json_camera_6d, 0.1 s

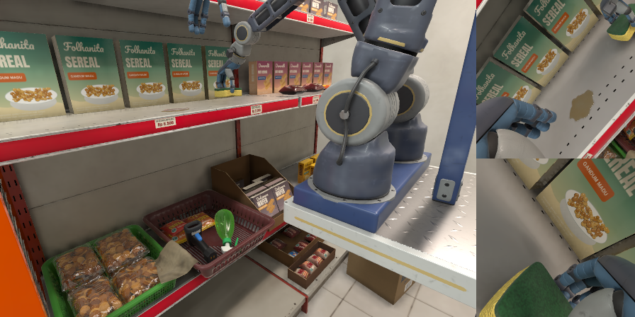R -47 -269 960, 4 95 31, -74 -18 65, 44, tips 14 9 105, 18 65 106, 3 65 105, -11 62 102. L -60 -311 573, 4 95 31, 69 20 -69, 81, tips 13 10 103, 18 -89 104, 3 -89 105, -11 -90 102. Camera 1281, -4 -95 -31
{"right": {"position": [-0.047, -0.269, 0.960], "rotation": [-0.668, 0.258, -0.698, -0.743, -0.178, 0.646], "gripper": 0.044, "thumb": [0.014, 0.009, 0.105], "index": [0.018, 0.065, 0.106], "middle": [0.003, 0.065, 0.105], "ring": [-0.011, 0.062, 0.102]}, "left": {"position": [-0.060, -0.311, 0.573], "rotation": [0.718, -0.244, 0.652, 0.695, 0.199, -0.691], "gripper": 0.081, "thumb": [0.013, 0.010, 0.103], "index": [0.018, -0.089, 0.104], "middle": [0.003, -0.089, 0.105], "ring": [-0.011, -0.090, 0.102]}}

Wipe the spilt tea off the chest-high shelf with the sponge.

{"right": {"position": [-0.089, -0.256, 0.927], "rotation": [-0.573, 0.280, -0.770, -0.819, -0.152, 0.553], "gripper": 0.029, "thumb": [0.013, 0.015, 0.105], "index": [0.018, 0.062, 0.105], "middle": [0.003, 0.064, 0.105], "ring": [-0.011, 0.059, 0.102]}, "left": {"position": [-0.060, -0.311, 0.573], "rotation": [0.718, -0.244, 0.652, 0.695, 0.199, -0.691], "gripper": 0.081, "thumb": [0.013, 0.010, 0.103], "index": [0.018, -0.089, 0.104], "middle": [0.003, -0.089, 0.105], "ring": [-0.011, -0.090, 0.102]}}
